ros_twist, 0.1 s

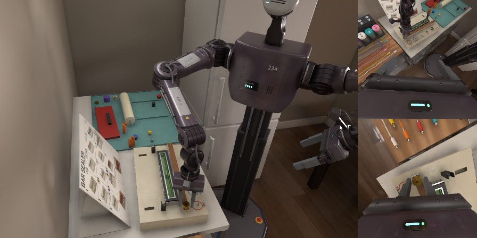R 578 -93 978, 19 7 -98, 37 -93 0, 33. L 469 219 1288, -2 -67 -74, -100 3 0, 110. Base. Camera 1215 148 1830, -75 -35 -57, -46 89 6

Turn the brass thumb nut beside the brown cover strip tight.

right_twist: {linear: {x: 0.000, y: 0.004, z: -0.002}, angular: {x: -0.39, y: 0.11, z: 1.85}}
right_gripper: {position: 0.033}
left_twist: {linear: {x: 0.000, y: 0.000, z: 0.000}, angular: {x: 0.00, y: 0.00, z: 0.00}}
left_gripper: {position: 0.110}
cmd_vel: {linear: {x: 0.000, y: 0.000}, angular: {z: 0.00}}
